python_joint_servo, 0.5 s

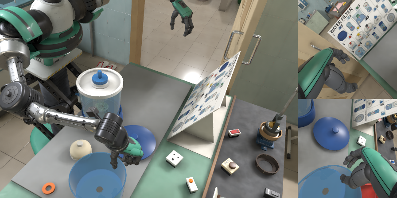R joints 78 44 -43 56 78 -95 -61, 600 -379 122, -11 -24 -96, 40 88 -27, 26, tips 15 27 124, 24 68 125, 6 67 125, -10 40 66, -21 39 59. L joints 116 76 -86 106 90 -72 16, 526 319 268, 0 0 -100, -96 27 0, 66, tips 15 -6 124, 24 -87 125, 6 -87 125, -10 -40 66, -21 -39 60. Torso joints 214. Base. Camera 812 -761 800, -26 70 -67, 90 42 9
right.servo_j([1.355, 0.768, -0.759, 0.971, 1.365, -1.664, -1.060])
right.gripper.move(0.026)
right.move_thumb(0.015, 0.027, 0.124)
right.move_index(0.024, 0.068, 0.125)
right.move_middle(0.006, 0.067, 0.125)
right.move_ring(-0.010, 0.040, 0.066)
right.move_little(-0.021, 0.039, 0.059)
left.servo_j([2.022, 1.334, -1.509, 1.855, 1.564, -1.260, 0.277])
left.gripper.move(0.066)
left.move_thumb(0.015, -0.006, 0.124)
left.move_index(0.024, -0.087, 0.125)
left.move_middle(0.006, -0.087, 0.125)
left.move_ring(-0.010, -0.040, 0.066)
left.move_little(-0.021, -0.039, 0.060)
torso.move(0.214)
base.move(0.000, 0.000, 0.000)

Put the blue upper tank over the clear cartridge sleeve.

right.servo_j([1.314, 0.770, -0.756, 0.976, 1.363, -1.628, -1.073])
right.gripper.move(0.023)
right.move_thumb(0.015, 0.029, 0.124)
right.move_index(0.024, 0.066, 0.125)
right.move_middle(0.006, 0.064, 0.125)
right.move_ring(-0.010, 0.040, 0.067)
left.move_thumb(0.015, -0.007, 0.124)
left.move_index(0.024, -0.088, 0.125)
